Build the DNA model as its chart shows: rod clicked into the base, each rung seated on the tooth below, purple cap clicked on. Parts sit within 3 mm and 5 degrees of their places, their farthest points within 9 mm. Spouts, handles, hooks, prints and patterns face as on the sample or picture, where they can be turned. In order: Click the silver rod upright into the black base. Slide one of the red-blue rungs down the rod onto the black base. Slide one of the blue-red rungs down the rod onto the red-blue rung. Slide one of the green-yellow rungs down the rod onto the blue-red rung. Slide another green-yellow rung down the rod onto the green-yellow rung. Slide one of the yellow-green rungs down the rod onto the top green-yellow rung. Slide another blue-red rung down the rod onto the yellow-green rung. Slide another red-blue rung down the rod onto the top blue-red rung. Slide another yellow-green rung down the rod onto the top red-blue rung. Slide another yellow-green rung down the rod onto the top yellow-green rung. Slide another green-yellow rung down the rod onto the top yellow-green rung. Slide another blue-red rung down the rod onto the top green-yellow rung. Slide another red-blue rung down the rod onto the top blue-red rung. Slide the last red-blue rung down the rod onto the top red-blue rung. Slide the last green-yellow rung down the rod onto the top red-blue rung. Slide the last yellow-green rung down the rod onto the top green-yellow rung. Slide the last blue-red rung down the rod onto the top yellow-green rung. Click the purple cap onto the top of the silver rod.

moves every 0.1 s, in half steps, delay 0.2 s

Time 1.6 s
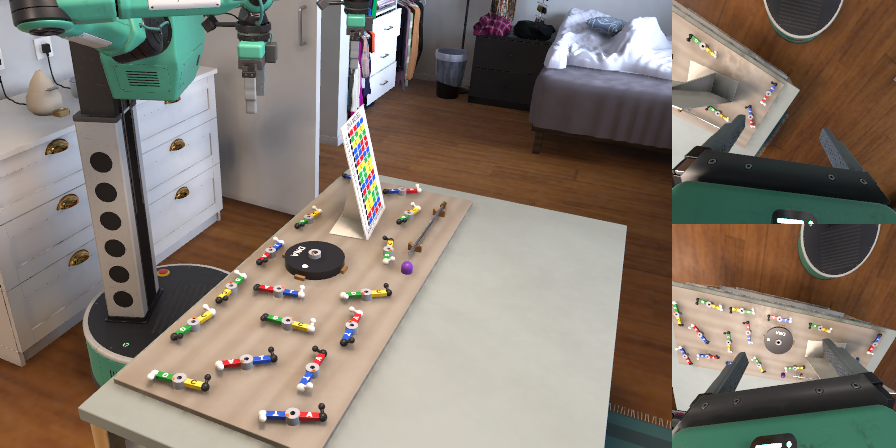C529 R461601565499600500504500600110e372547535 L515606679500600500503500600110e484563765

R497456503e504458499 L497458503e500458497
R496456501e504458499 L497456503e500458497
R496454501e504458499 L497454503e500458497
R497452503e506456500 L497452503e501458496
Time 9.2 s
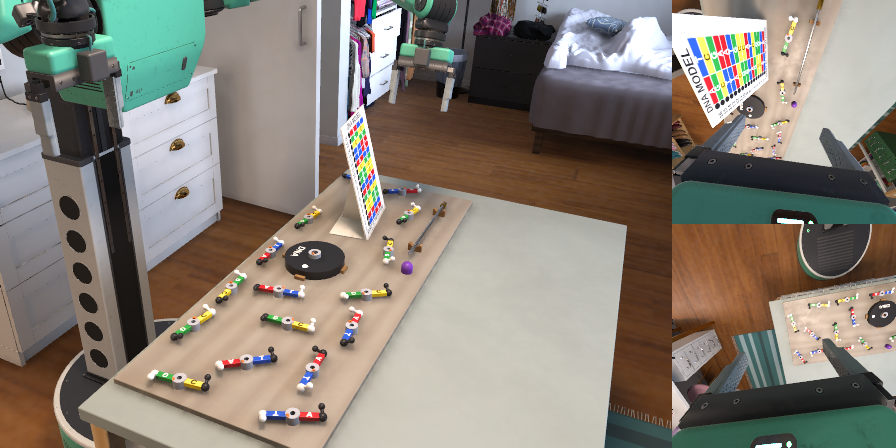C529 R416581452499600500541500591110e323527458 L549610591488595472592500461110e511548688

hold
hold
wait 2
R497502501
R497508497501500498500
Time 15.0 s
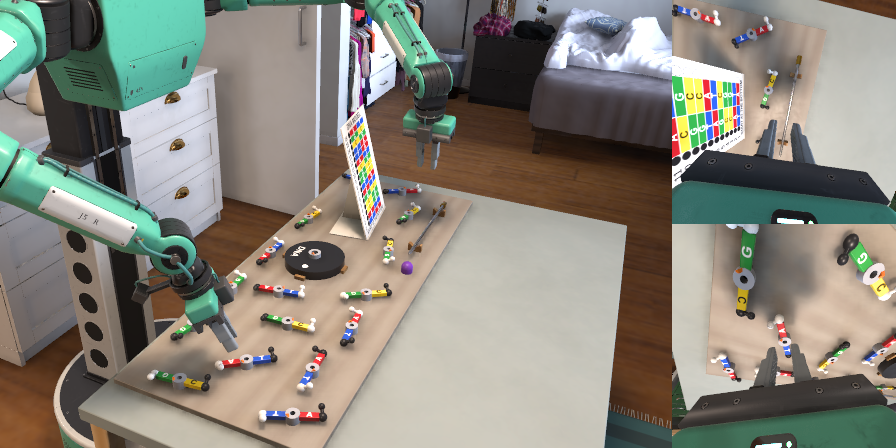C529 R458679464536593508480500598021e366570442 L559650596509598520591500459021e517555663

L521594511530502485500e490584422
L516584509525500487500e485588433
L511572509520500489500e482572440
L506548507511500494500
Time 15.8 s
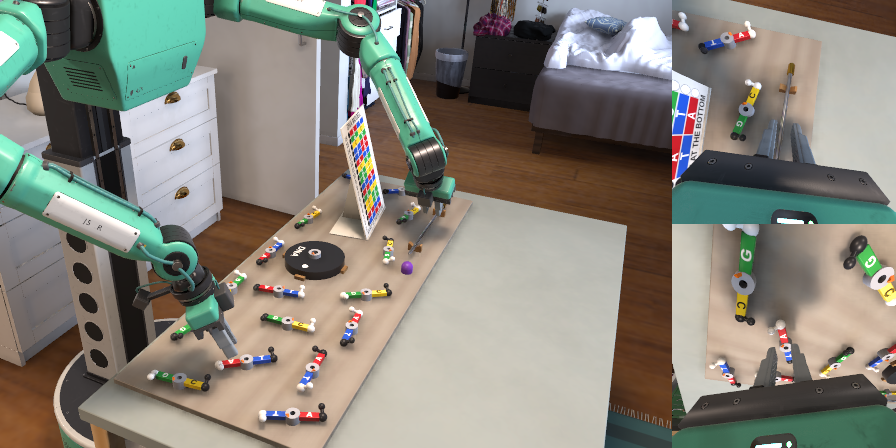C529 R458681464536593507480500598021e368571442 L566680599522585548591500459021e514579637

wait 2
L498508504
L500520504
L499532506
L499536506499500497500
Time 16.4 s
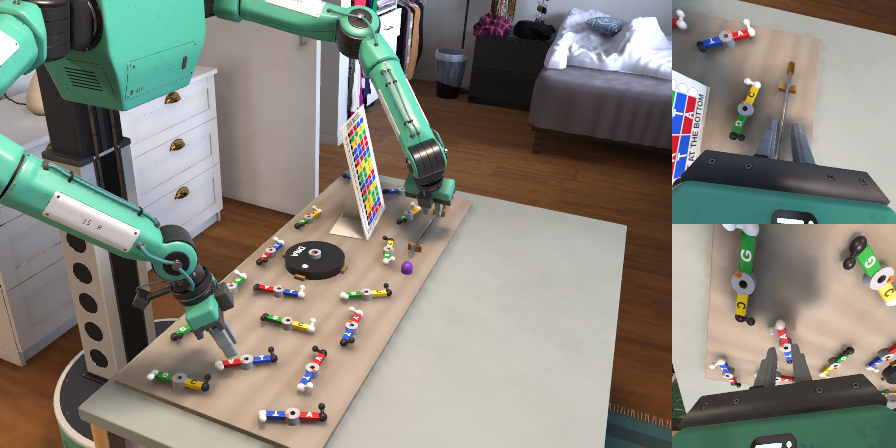C529 R458681464536593507480500598021e368571442 L566680599522585548591500459021e514580637

L498530504
L497520501
hold
hold
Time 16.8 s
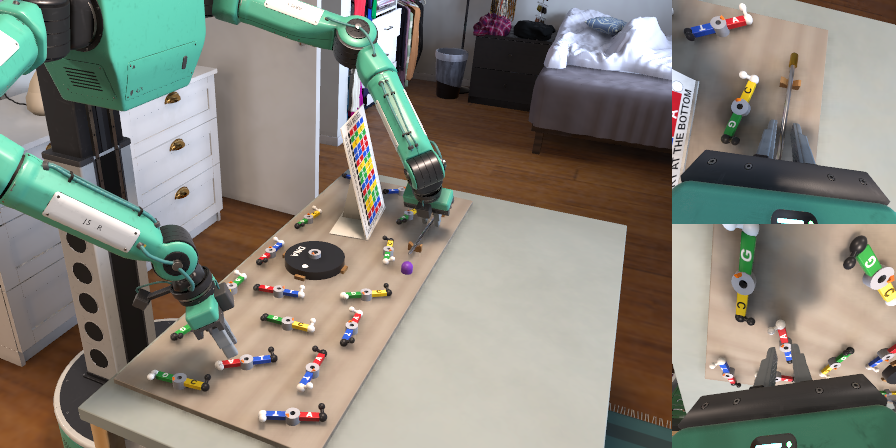C529 R458681464536593507480500598021e368571442 L566688599523585548591499459021e512586635

L498498504
L498498504500500500479
hold
hold
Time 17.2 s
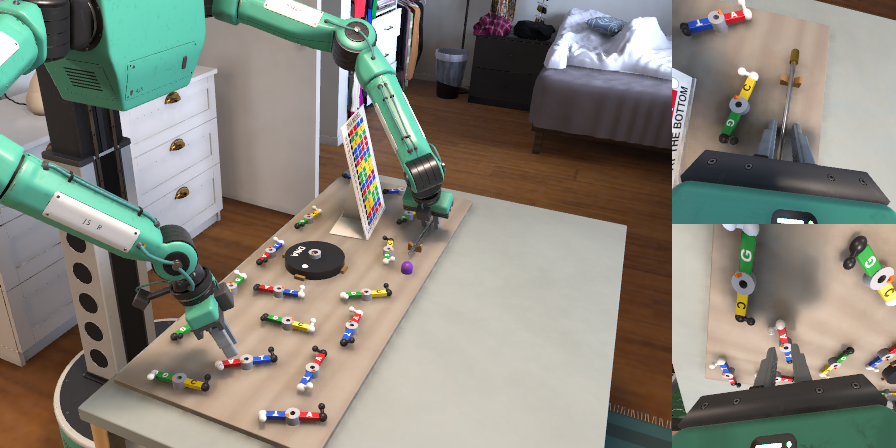C529 R458681464536593507480500598021e368571442 L566689599523585548591499459018e512586635

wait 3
L499494502
L499482502
L499464502
L496446500497496501500e511462509
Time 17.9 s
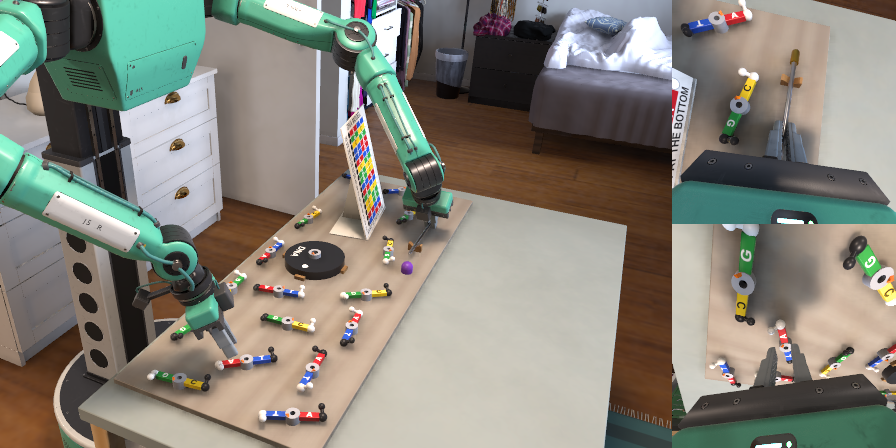C529 R458681464536593507480500598021e368571442 L566688599523585548591499459007e512585635

R498496504 L489440491494490504500
L481442479489482506500
L471454470484474506500
L469462465481470505500
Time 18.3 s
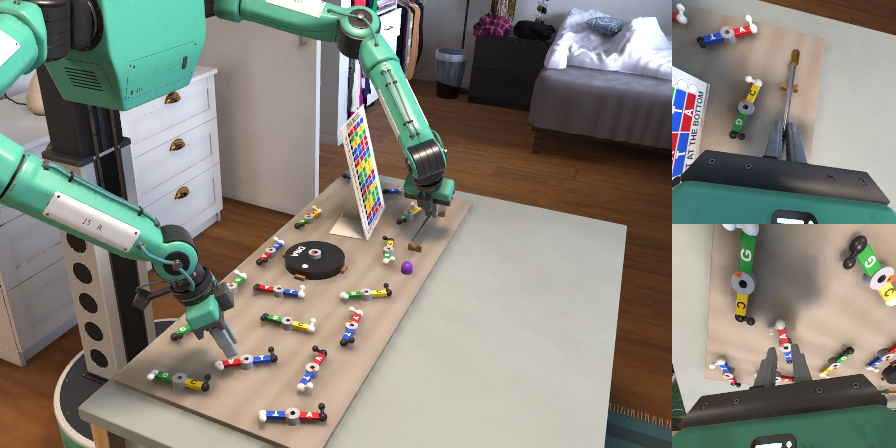C529 R458681464536593507480500598021e368571442 L564678597519587546593499463007e515577639

L468470464479468504500
L468472462479468504500
L469474461479470504500e501494507
L471478461478470501500e502492510
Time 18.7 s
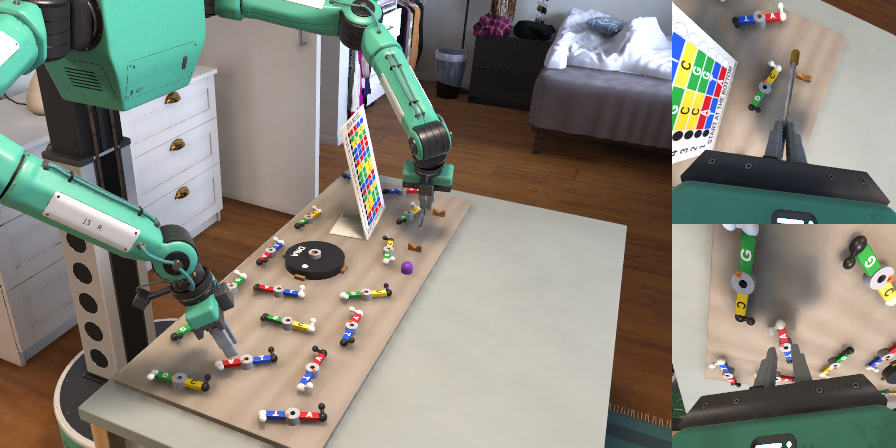C529 R458681464536593507480500598021e368571442 L558670589507593536599499485007e516574642

L471478461478468501500e502492512
L470478463478468499500e502494516
L471476461479470498500e502494512
L471478461477470497500
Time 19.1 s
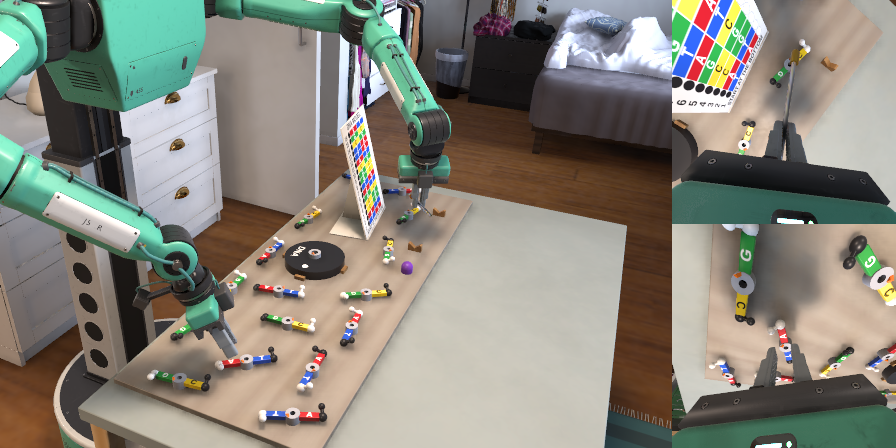C529 R458681464536593507480500598021e367572442 L553666582500597523600499505007e516573644

L474476460478470495500
L473478462478468495500
L475474463479468493500
L475474463480470491500
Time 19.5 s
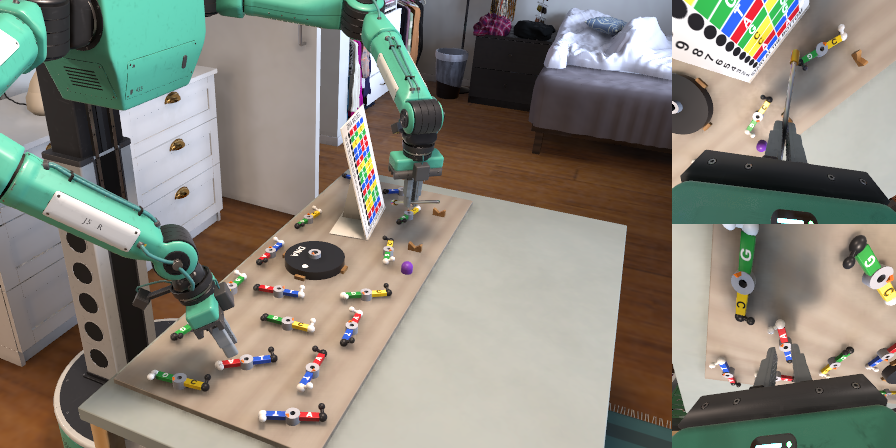C529 R458681464536593507480500598021e368571442 L547662573499600508596499527007e517571649

L473476462480470491500e502488505
L475476463480468491500
L476476464481468489500
L476474464483470488500
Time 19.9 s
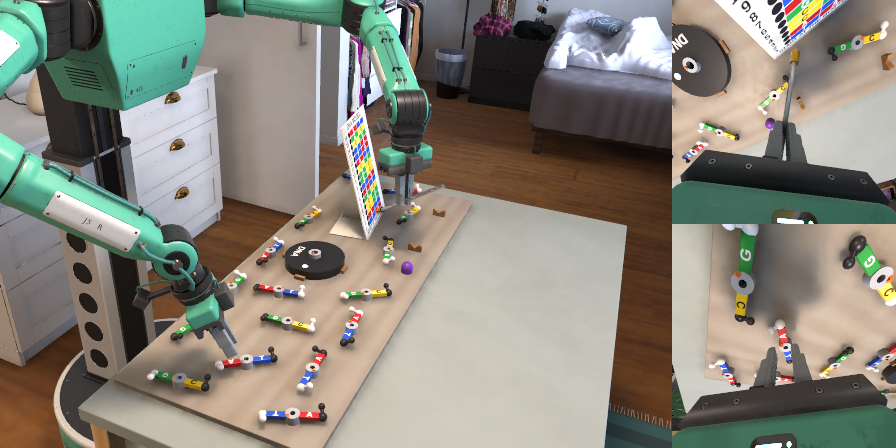C529 R458681464536593507480500598021e368571442 L542657564505600493587499549007e517569652

L475478467484470487500
L473480471485470485500
L472482475485468485500e500488485
L469482480487468486500e499492482
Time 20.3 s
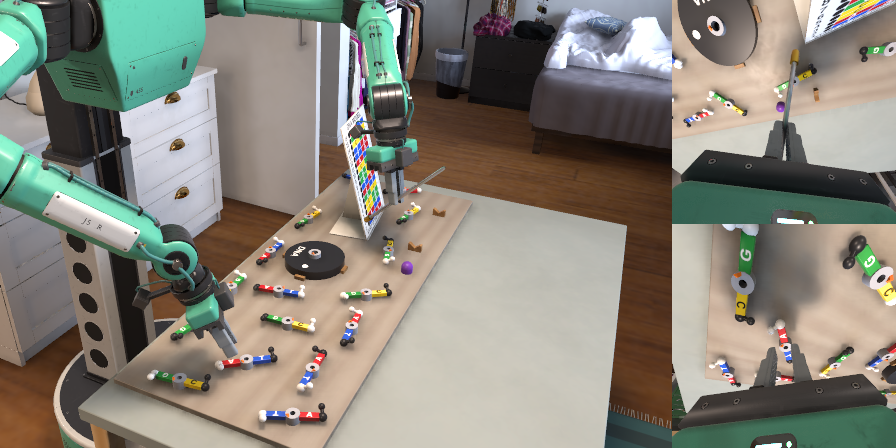C529 R458681464536593507480500598021e367572442 L536652555518597482572500569007e517566652

L468484484487468484500e499496478
L466486488488470482500e498506475
L463490490488470482500e497514472
L464488493490468483500e495512465
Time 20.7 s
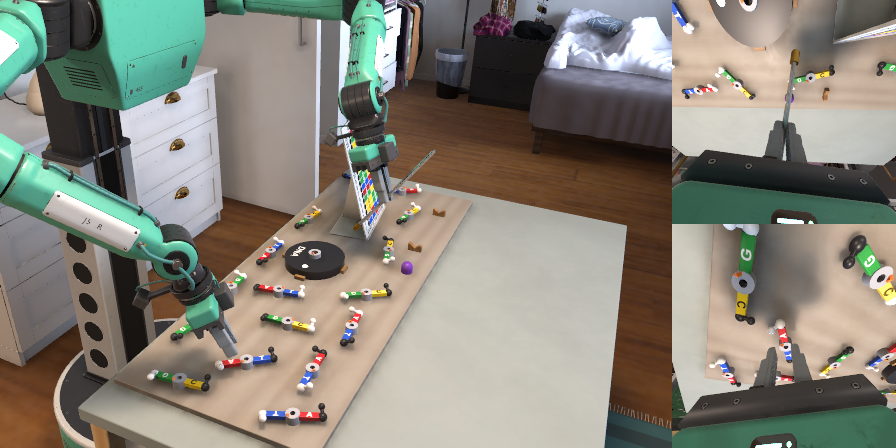C529 R458681464536593507480500598021e368572442 L530649550534592479554500584007e517565648

L461492499491468481500e494514458
L458494501492468479500
L456496505493468480500
L456496507495468481500
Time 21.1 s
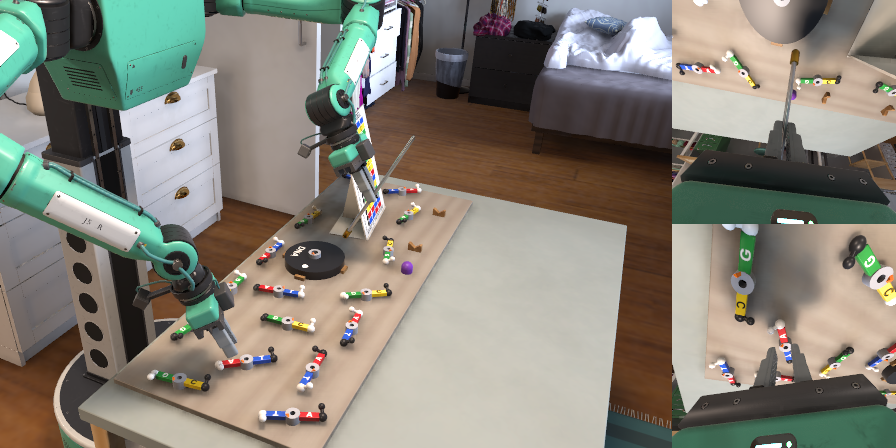C529 R458681464536593507480500598021e368572442 L522648549551584482533500594007e516568641

L455496509496470479500
L454496511498470480500e482522440
L454496511499468478500e478522434
L452496510499468478500
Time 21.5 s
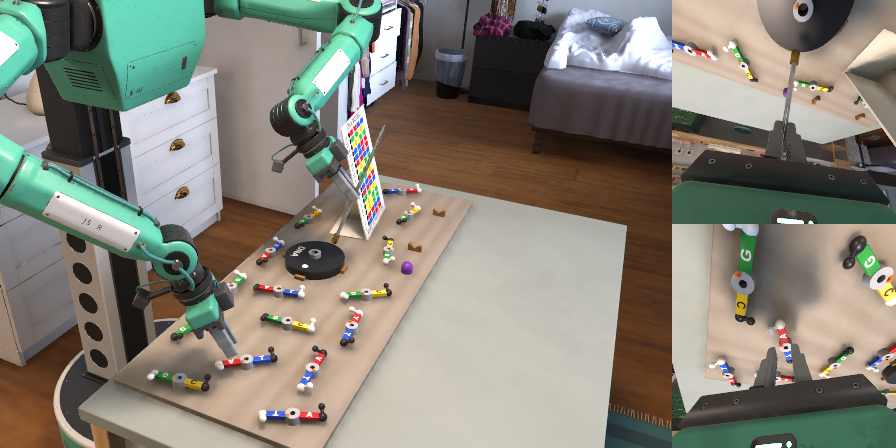C529 R458681464536593507480500598021e368572442 L513647550566575493511500599007e513573630

L452498510501468478500
L453498512502468479500e468528434
L456500511504470480500e467512431
L459502509503476482500e467504436
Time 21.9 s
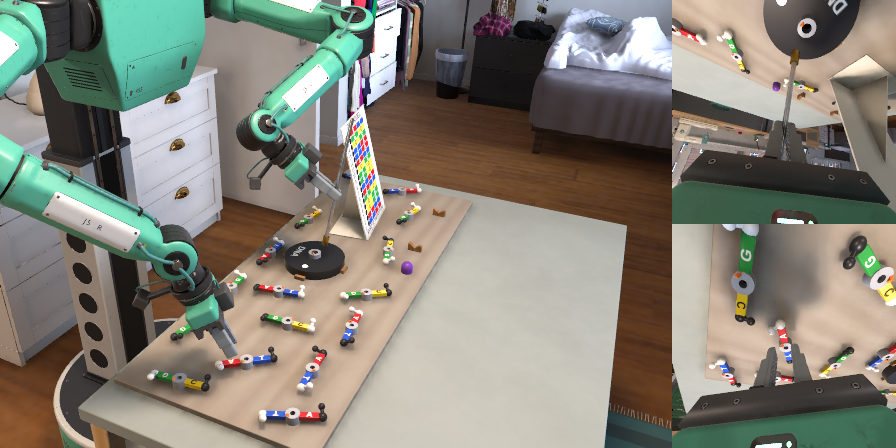C529 R458681464536593507480500598021e368572442 L504647551576565507491500600007e509578620

L468506508504482486500e472502449
L479510508503486493500e479500463
L489508506e486500477
Le495498491
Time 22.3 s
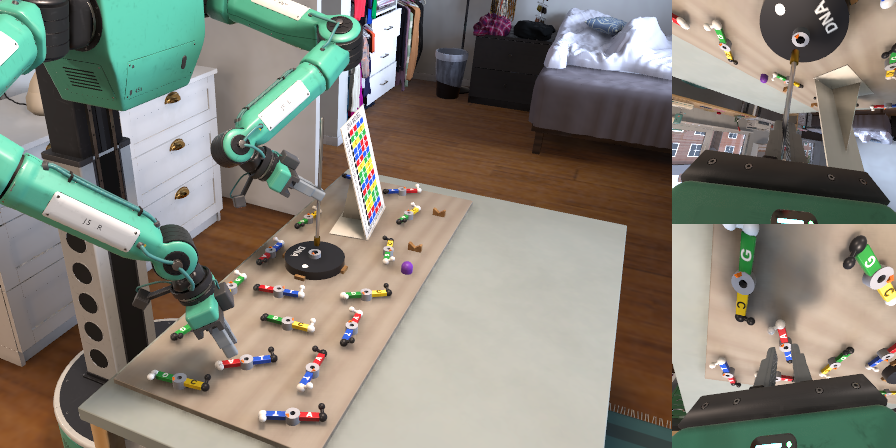C529 R458681464536593507480500598021e368572442 L496648553581554524472500596007e502579605

L498498504498500499500
hold
hold
L499498502
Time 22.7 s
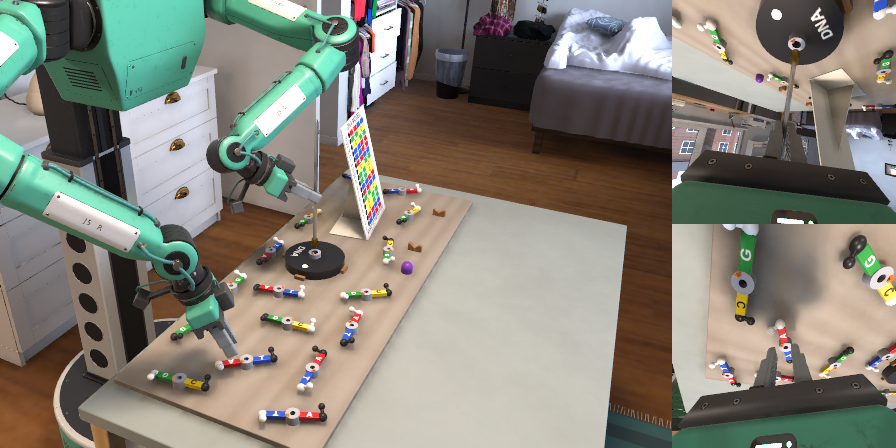C529 R459681464536593507480500598021e368571442 L495649553581553526469500595007e501579604

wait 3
L498500504
L499502502
L499504502
L499506502
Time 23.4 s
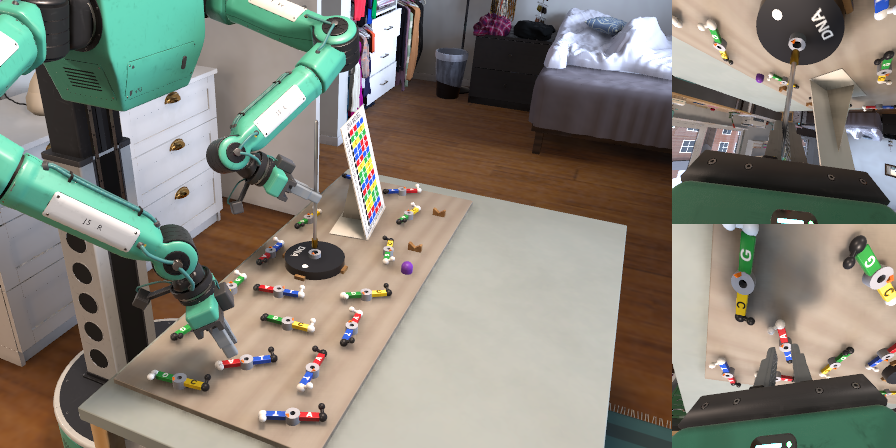C529 R458681464536593507480500598021e368571442 L495650553581553526469500595007e501579604

L498510504
L498510504
L499510502
L499508502
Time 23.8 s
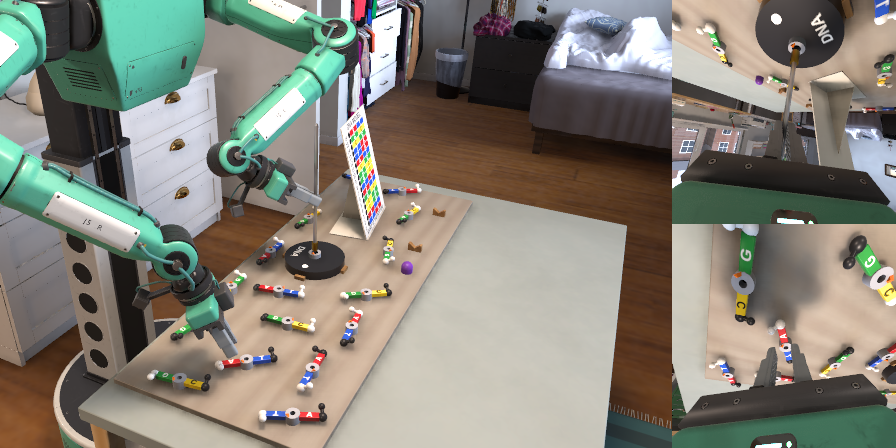C529 R458681464536593507480500598021e368571442 L495652553581553526469500595007e501581604

L497508503
L497510503
L499510502
L499510502
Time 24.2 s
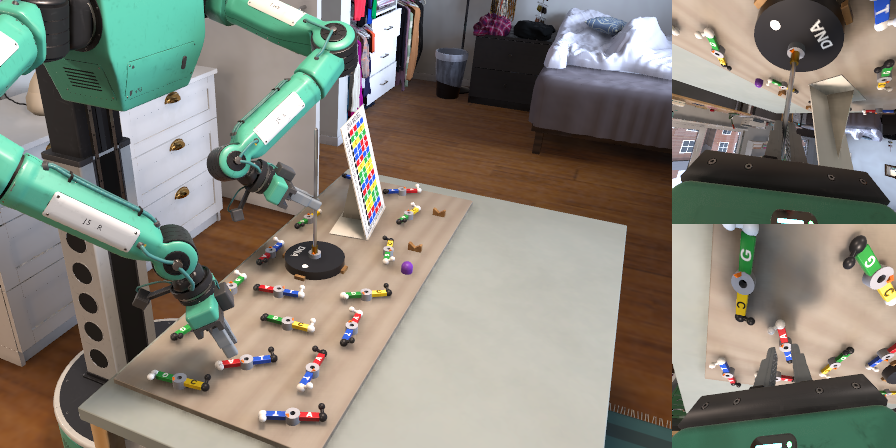C529 R458681464536593507480500598021e368571442 L495654553581553526469500595007e500582604

L498508504e496502494
L498508504e496502494
L499508502e495504496
L499510502
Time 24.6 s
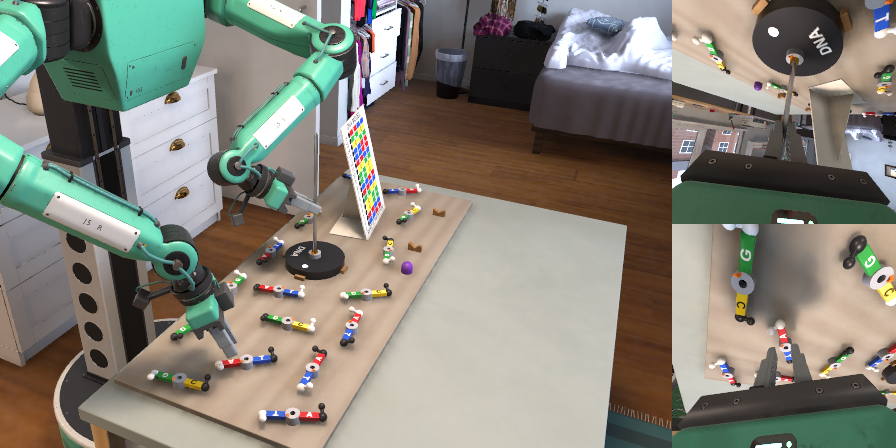C529 R458681464536593507480500598021e368572442 L495657553581553526470500595007e500584604

L498510504
L498510504
L499516502
L501520503
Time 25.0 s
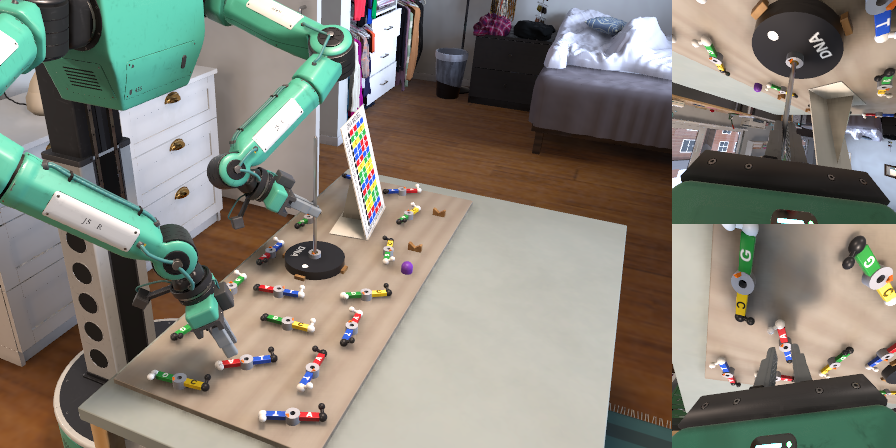C529 R458681464536593507480500598021e368571442 L495658553581552526469500595007e499584603

L499498502499500502500
hold
hold
hold
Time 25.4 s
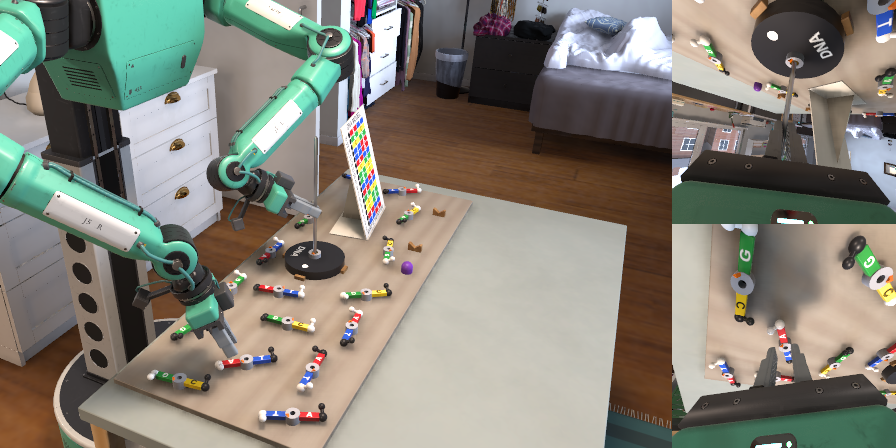C529 R459681464536593507480500598021e368572442 L495658553582551526469500595007e499585603

hold
hold
L497496501498500504500
hold
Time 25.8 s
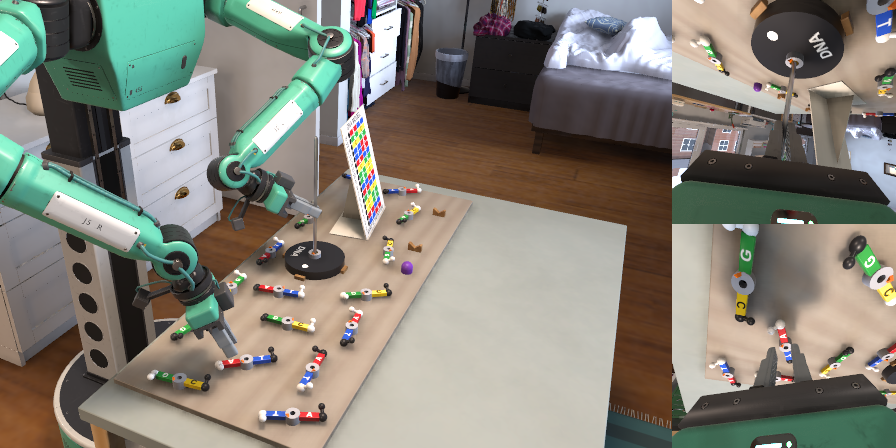C529 R458681464536593507480500598021e368571442 L495658553582552526469500595007e499585603

hold
R498506504 L499498502499500502514
R498518504 L499498502498500504500
R498530504
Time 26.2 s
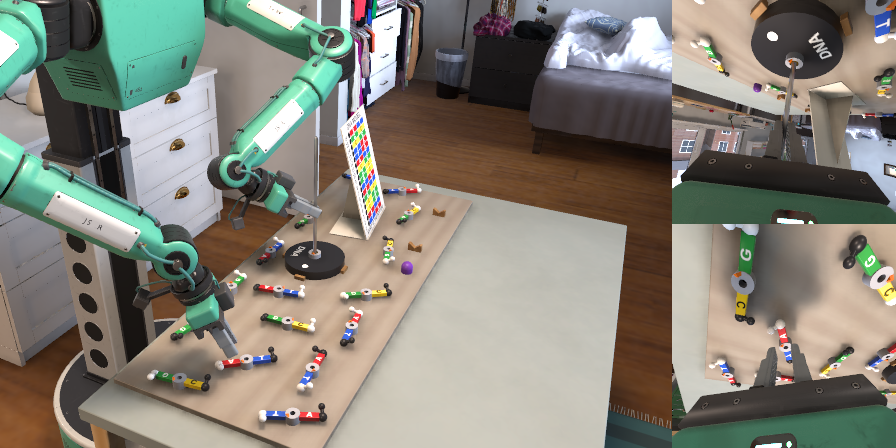C529 R459681464536593507480500598021e368571442 L495658553581552526469500595007e499585603

R500536504 L497500503
R500530504 L487498499
R499518502 L477494497
R497506501 L463490495
